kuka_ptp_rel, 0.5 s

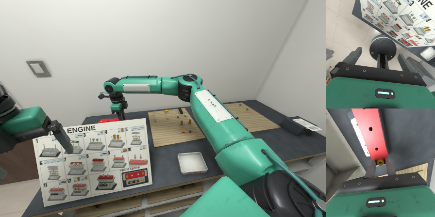R joints 101 22 -102 72 102 -86 -11, 704 -114 144, 0 0 -100, 87 -50 0, 30. L joints 117 39 -83 120 -59 99 -95, 411 124 317, 0 0 -100, 0 -100 0, 110. Torso joints 546. Base. Head -32 33. Camera 131 -47 557, 71 -45 -55, -53 -85 0

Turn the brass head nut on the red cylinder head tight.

R: PTP_REL {A1 -2.10, A2 0.53, A3 3.27, A4 0.20, A5 -2.55, A6 -1.24, A7 -57.13}
L: PTP_REL {A1 -0.20, A2 0.04, A3 -0.14, A4 0.23, A5 -0.25, A6 -0.21, A7 0.08}
SET_torso({t1 2.6})
